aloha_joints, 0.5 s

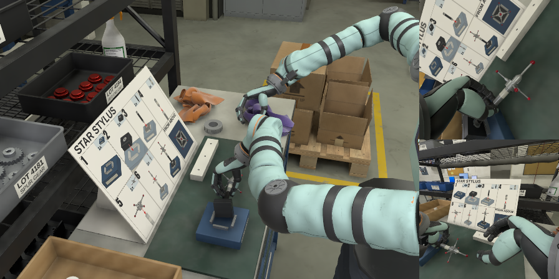R joints 28 86 -46 111 118 -20 27, 449 -283 1022, 0 71 -71, 100 0 0, 28, tips 12 19 104, 20 59 105, 6 60 105. L joints 72 0 -75 66 70 -112 118, 464 -91 920, -11 22 -97, -99 -10 9, 7, tips 13 -30 104, 19 -49 105, 4 -50 105. Torso joints 339. Base. Camera 284 649 1649, 24 -77 -59, -96 -28 -2
[1.251, -0.003, -1.309, 1.155, 1.219, -1.961, 2.064, 0.08, 0.013, -0.030, 0.104, 0.019, -0.049, 0.105, 0.004, -0.050, 0.105, 0.483, 1.508, -0.798, 1.929, 2.053, -0.357, 0.464, 0.35, 0.012, 0.019, 0.104, 0.020, 0.059, 0.105, 0.006, 0.060, 0.105, 0.339, 0.000, 0.000, 0.000]

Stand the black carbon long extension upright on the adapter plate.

[1.263, 0.004, -1.291, 1.176, 1.245, -1.999, 2.078, 0.00, 0.015, -0.048, 0.097, 0.017, -0.037, 0.101, 0.003, -0.043, 0.102, 0.482, 1.508, -0.798, 1.929, 2.053, -0.357, 0.463, 0.35, 0.012, 0.019, 0.104, 0.020, 0.060, 0.105, 0.006, 0.060, 0.105, 0.339, 0.000, 0.000, 0.000]
